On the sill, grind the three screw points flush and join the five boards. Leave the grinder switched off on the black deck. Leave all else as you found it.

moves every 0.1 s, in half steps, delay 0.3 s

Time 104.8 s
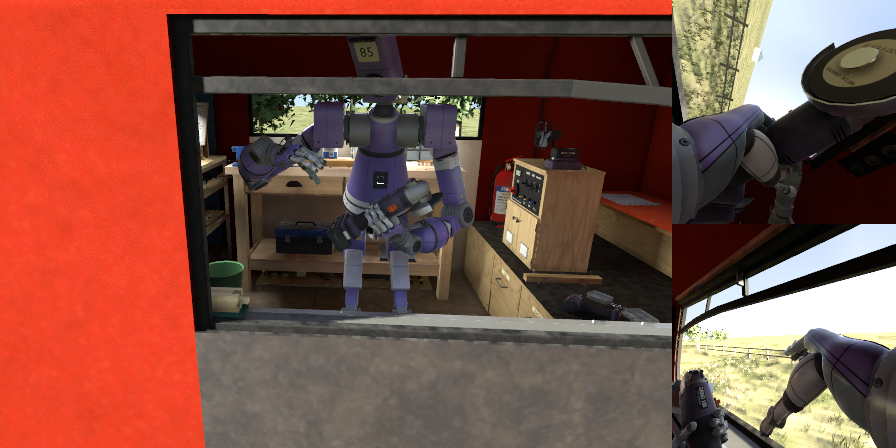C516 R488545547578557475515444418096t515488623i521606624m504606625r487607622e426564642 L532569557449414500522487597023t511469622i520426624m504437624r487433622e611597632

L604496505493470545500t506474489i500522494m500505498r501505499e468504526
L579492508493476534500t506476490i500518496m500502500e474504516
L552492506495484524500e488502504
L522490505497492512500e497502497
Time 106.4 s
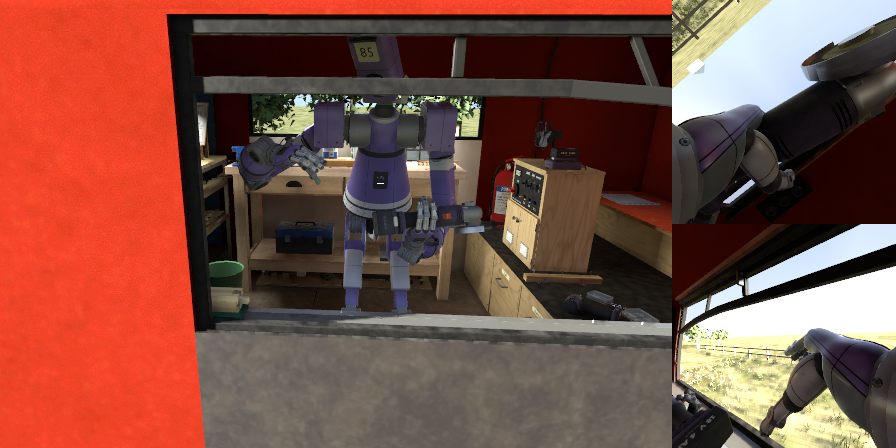C516 R488545547578557475515444418096t515488623i521606624m504606625r487607622e426564642 L567568558500400500494500600032t511482621i521423621m504447621r488439620e602600642

Lt502491499i501502501
Lt501491498
Lt501488498
Lt502485497
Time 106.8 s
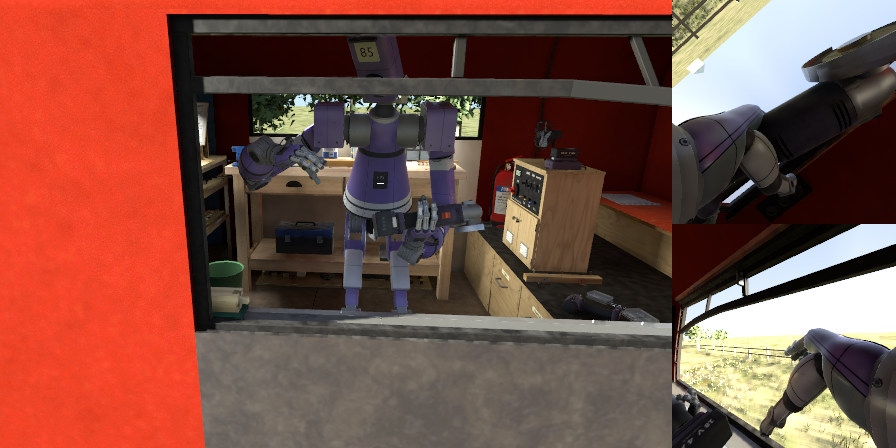C516 R488545547578557475515444418096t515488623i521606624m504606625r487607622e426564642 L567568558500400500495500600038t512485621i521416622m504447621r488440620e602600641

Lt501484497
Lt500488499
Lt500496505i500507503m501513491r501514493
Lt500493505i501507503
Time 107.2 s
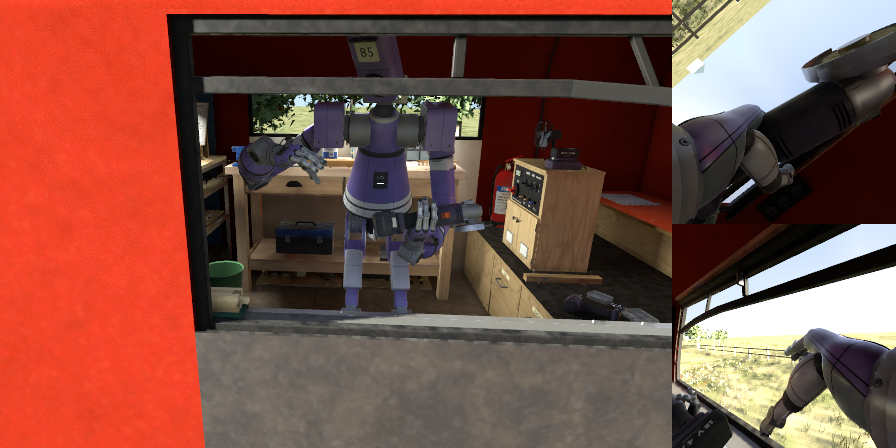C516 R488545547578557475515444418096t515488623i521606624m504606625r487607622e426564642 L567568558500400500495500600024t514472619i522417622m504447621r488440620e602600641

Lt504479495i501516497m501513490r501514492
Lt507465484i501516497m500511489r501513491
L499488502500500500500m499511488r501512490
Lm498510488r502511490
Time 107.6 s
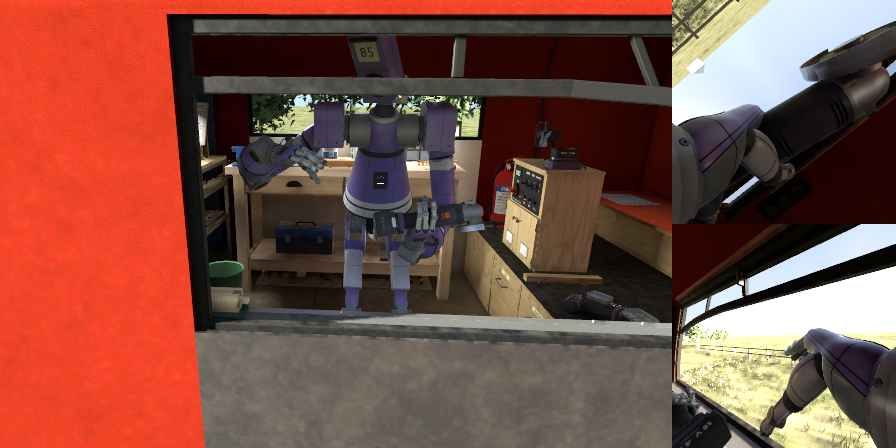C516 R488545547578557475515444418096t515488623i521606624m504606625r487607622e426564642 L567568558500400500495500600017t513472624i522422625m505459613r489452614e602600641

Lm497509488r503510489
Lt502479490m498508488r504509489
Lm499507489r503508489
hold
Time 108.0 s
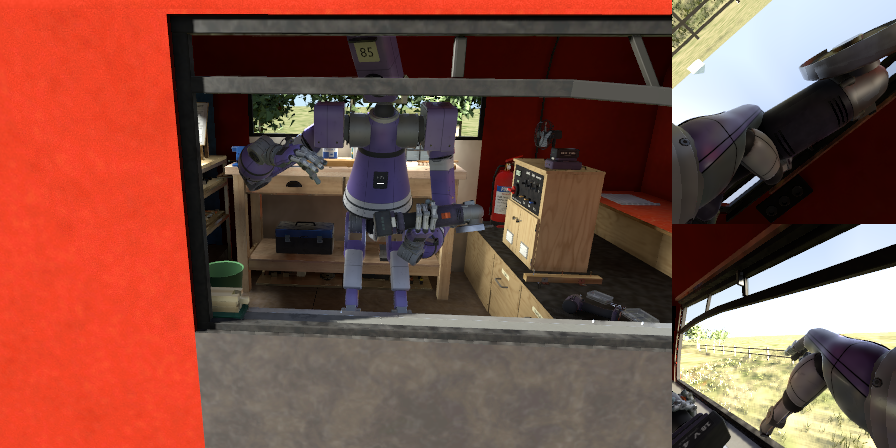C516 R488545547578557475515444418096t515488623i521606624m504606625r487607622e426564642 L567568558500400499495499600000t518459617i523430622m504467603r490464603e602600642

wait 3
L497486501
hold
L499486502
hold
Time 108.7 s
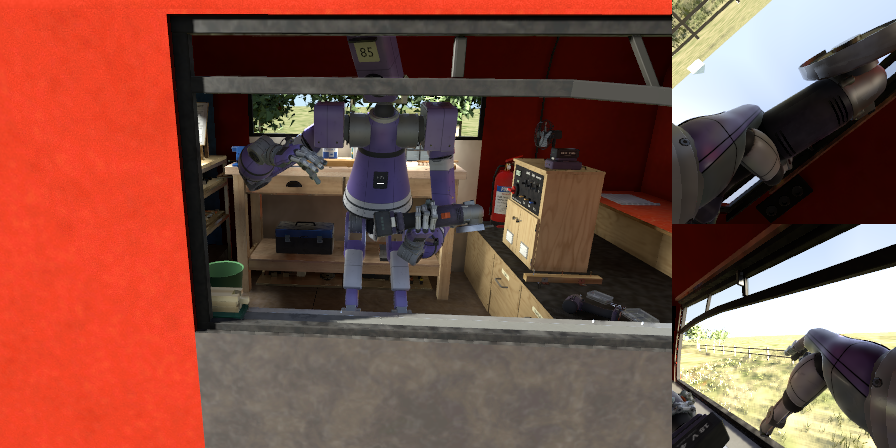C516 R488545547578557475515444418096t515488623i521606624m504606625r487607622e426564642 L567568558500400499495499600000t519459617i523431622m504469596r492469596e602600642

hold
R499502502
R499510502e503512499 L499496502e507506499
R499524502502500501500e506530496 L499510502e513518494
R499536502e507548494 L499526502503500499500e516532493
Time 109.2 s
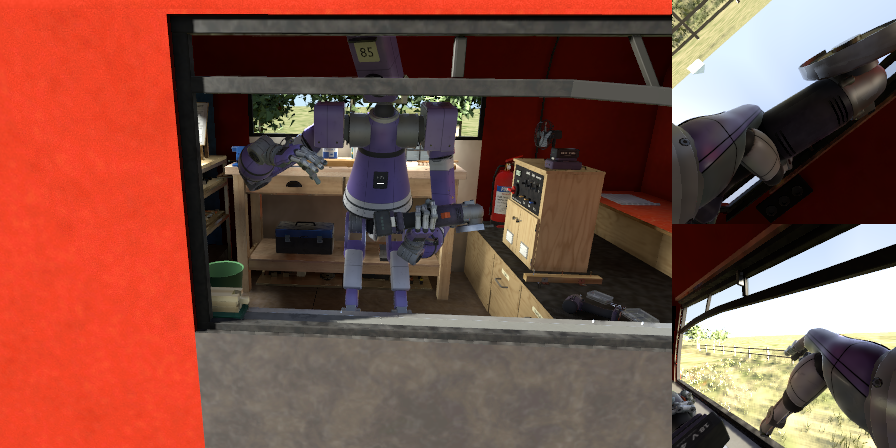C516 R488545547578557475515444418096t515488623i521606624m504606625r487607622e426564642 L567568558500400499495499600000t519459617i523431622m504469596r492469595e602600642

R499546502e508556497 L500536500e514540493
R499556502e511562500 L499542502e511542489
R499548502e509556499 L499536502e508540490
R499538502e503546497 L500528500e507538494
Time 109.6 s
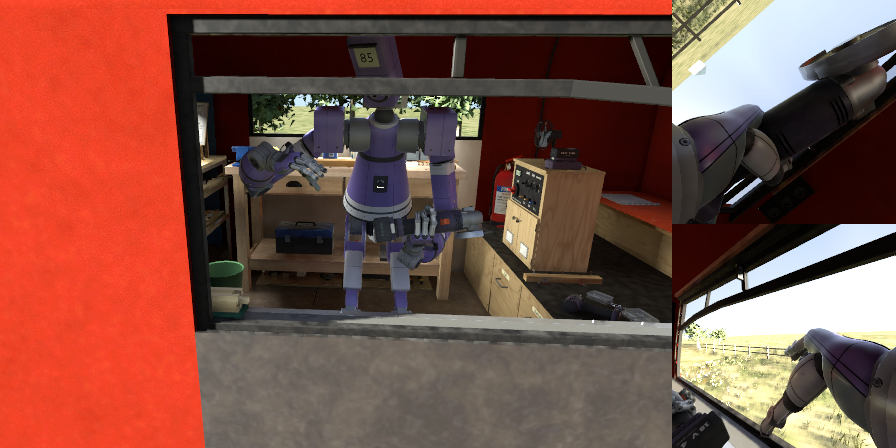C516 R488552546578558475515445418096t515488623i521606624m504606625r487607622e427570641 L567574558500400498495498600000t519459617i523431622m504469596r492469595e604603641

R501536503e501542496 L500522500e506538496
R501538503e503544497 L499526502e506538496
R499538502e503544497 L499526502e506538496
R499538502e503544497 L500526500e507538494
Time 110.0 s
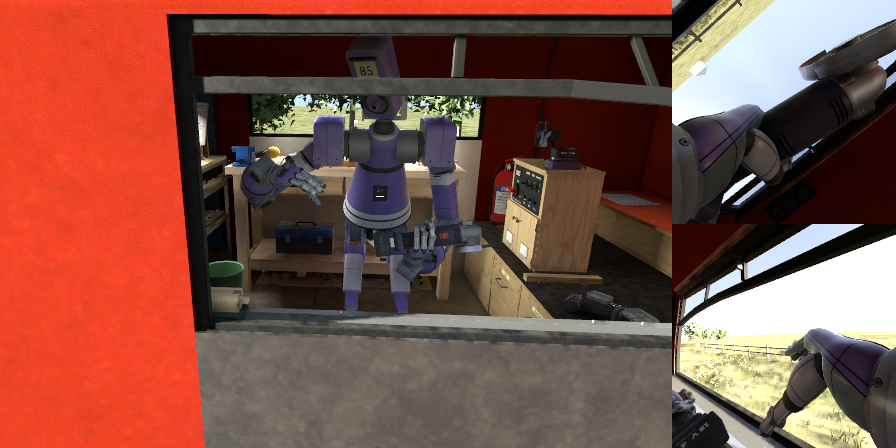C516 R488562546578558475515445418096t515488623i521606624m504606625r487607622e429582641 L567584558500400498494498600000t519459617i523431622m504469596r492469595e606612639

R499540502e503544497 L500526500e507538494
R499540502e505546498 L499528502e507538494
R499534502e503544497 L499524502497500501500e507536494
R499526502e500538496 L500514500e509536493
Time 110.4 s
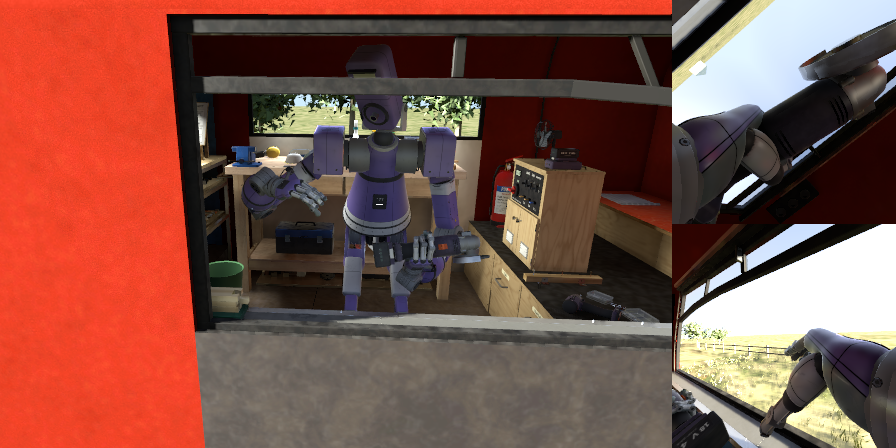C516 R488570547578558475515445418096t515488623i521606624m504606625r487607622e430591641 L567593558500400498495498600000t519459617i523431622m504469596r492469595e607620638

R499512502498500499500e498524495 L500500500e507522494
hold
L499486502
hold
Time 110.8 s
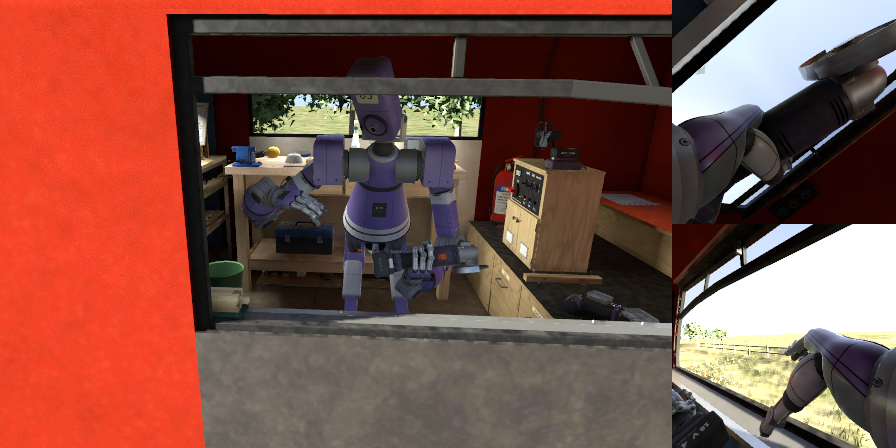C516 R488577547578558475515445418096t515488623i521606624m504606625r487607622e430601640 L567600557500400499495499600000t519459617i523431622m504469596r492469595e608629636

hold
hold
B500500498
B499502492
B499503484
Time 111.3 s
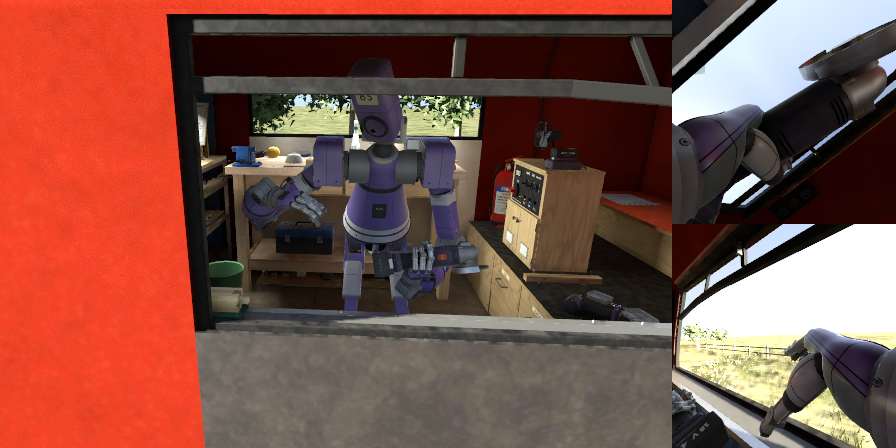C516 R488577547578558475515444418096t515488623i521606624m504606625r487607622e430602640 L567600558500400499495499600000t519459617i523431622m504469596r492469595e608629636

B498505476
B498506468
B497508461
B497509454
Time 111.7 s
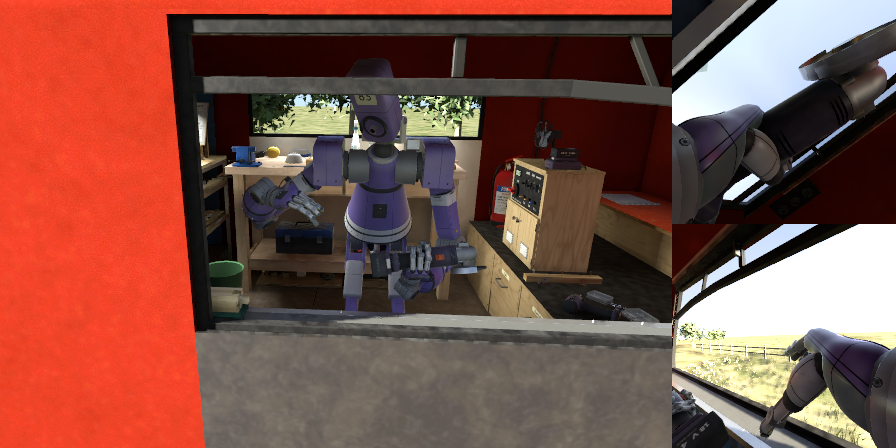C516 R486577549577558472512444418096t515488623i521606624m504606625r487607622e431602643 L565600557500400499498499600000t519459617i523431622m504469596r492469595e609629635

B497511448
B496512443
R502500501 B496513438
B496513431
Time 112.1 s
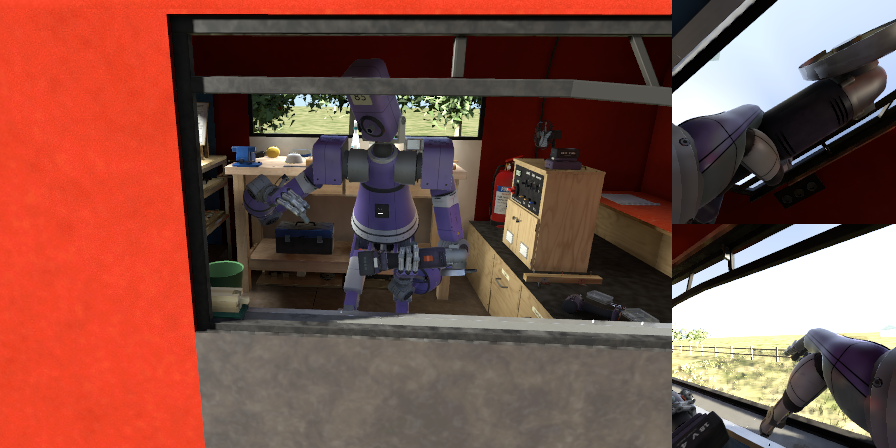C516 R476577558573557463502444417096t515488623i521606624m504606625r487607622e433602656 L556600556500400499510499599000t519459617i523431622m504469596r492469595e609629628

B495514427
B495515424
B495516422
B495517418
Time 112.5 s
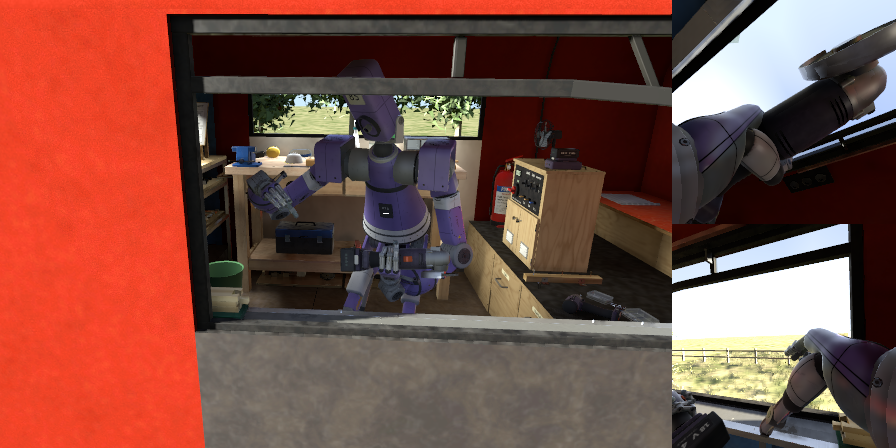C516 R464577573564557449485444418096t515488623i521606624m504606625r487607622e441602678 L542600556500400499529499596000t519459617i523432622m504469596r492469595e608630617

B495517417
B495518414
B495517416
B495517417
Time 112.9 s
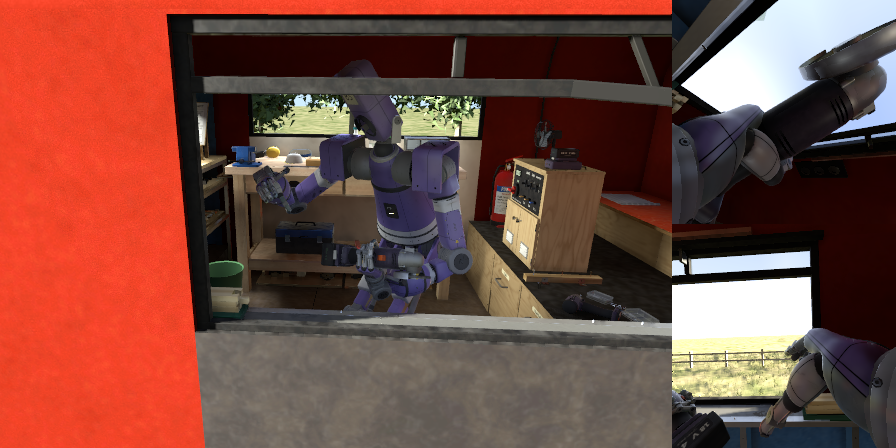C516 R454577595551557436467444424096t515488623i521606624m504606625r487607622e456602702 L526600561500400499551499586000t519459617i523432622m504469596r492469595e604630604

B495516419
B495516419
B495516421
B495515426
